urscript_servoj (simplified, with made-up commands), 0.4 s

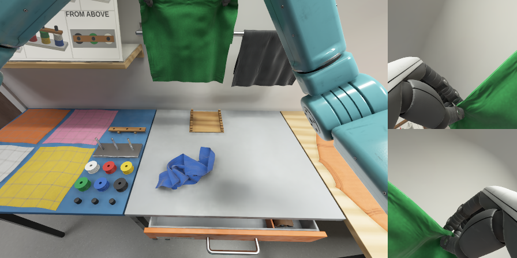R joints 96 6 -38 85 9 -88 38, 686 -79 1256, 64 -1 -77, 77 -1 64, 0, tips 15 41 122, 21 55 124, 4 54 123. L joints 112 24 -65 87 33 -78 56, 688 114 1255, 64 -1 -77, -77 0 -64, 0, tips 14 -42 123, 21 -54 126, 4 -54 125. Torso joints 234. Base. Head 0 45. Camera 180 0 1291, 71 0 -71, 0 -100 0
right: servoj([1.6834, 0.1073, -0.6719, 1.4755, 0.1633, -1.5365, 0.6555])
right: rq_move(255)
right: set_thumb([0.015, 0.041, 0.122])
right: set_index([0.021, 0.055, 0.124])
right: set_middle([0.004, 0.054, 0.123])
left: servoj([1.9525, 0.4276, -1.1363, 1.5271, 0.5758, -1.3560, 0.9697])
left: rq_move(255)
left: set_thumb([0.014, -0.042, 0.123])
left: set_index([0.021, -0.054, 0.126])
left: set_middle([0.004, -0.054, 0.125])
set_torso([0.234])
set_base([0.000, 0.000, 0.0000])
set_head([0.0010, 0.7846])

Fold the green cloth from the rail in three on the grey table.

right: servoj([1.7006, 0.1833, -0.7517, 1.6181, 0.2540, -1.6425, 0.7518])
right: rq_move(254)
right: set_thumb([0.017, 0.051, 0.119])
right: set_index([0.020, 0.048, 0.122])
right: set_middle([0.004, 0.053, 0.123])
left: servoj([1.9447, 0.4737, -1.1254, 1.6698, 0.6009, -1.4528, 1.0157])
left: rq_move(254)
left: set_thumb([0.017, -0.053, 0.119])
left: set_index([0.020, -0.042, 0.121])
left: set_middle([0.004, -0.051, 0.124])
set_torso([0.235])
set_head([0.0026, 0.7840])
